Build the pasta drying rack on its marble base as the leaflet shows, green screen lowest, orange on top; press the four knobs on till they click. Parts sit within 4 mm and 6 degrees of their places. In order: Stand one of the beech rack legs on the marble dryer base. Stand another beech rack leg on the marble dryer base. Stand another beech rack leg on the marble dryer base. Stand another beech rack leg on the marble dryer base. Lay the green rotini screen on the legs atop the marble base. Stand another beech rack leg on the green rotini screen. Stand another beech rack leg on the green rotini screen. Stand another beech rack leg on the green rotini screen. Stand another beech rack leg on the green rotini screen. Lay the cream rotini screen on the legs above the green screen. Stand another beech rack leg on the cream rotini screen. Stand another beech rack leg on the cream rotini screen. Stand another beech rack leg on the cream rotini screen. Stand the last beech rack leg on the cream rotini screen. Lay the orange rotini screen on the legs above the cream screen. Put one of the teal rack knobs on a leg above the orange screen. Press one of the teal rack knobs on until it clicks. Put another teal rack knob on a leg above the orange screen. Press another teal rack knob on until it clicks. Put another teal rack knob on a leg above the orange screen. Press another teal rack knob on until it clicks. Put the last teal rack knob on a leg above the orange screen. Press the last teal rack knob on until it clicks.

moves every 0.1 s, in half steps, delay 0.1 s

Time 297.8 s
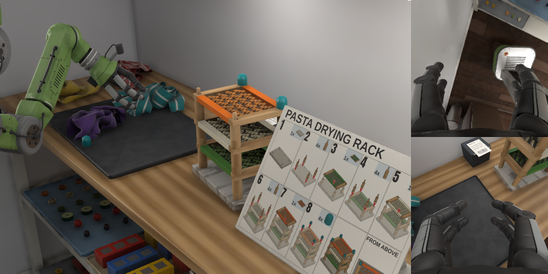C524 R436664680569572503504500400044t518470646i518530646m482530647r482470647e375659616 L263685722500600500582500442126t518574647i518426647m482426647r482574647e287650655

R408556530499498508500
R410556530501498508500
R412554530501498510500
R414550528499498510500
R419546525499498508500
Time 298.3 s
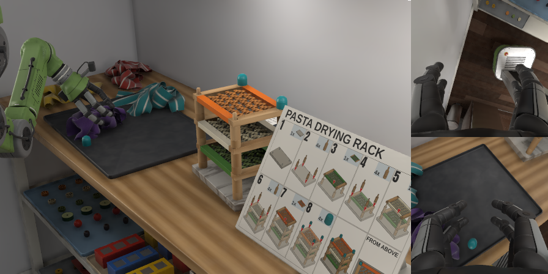C524 R414677688564577503505500400044t518470646i518530646m482530647r482470647e369661616 L263685722500600500582500442126t518574647i518426647m482426647r482574647e287650655

R439536520500498506500
R459526513500498506500
R478514505
hold
hold
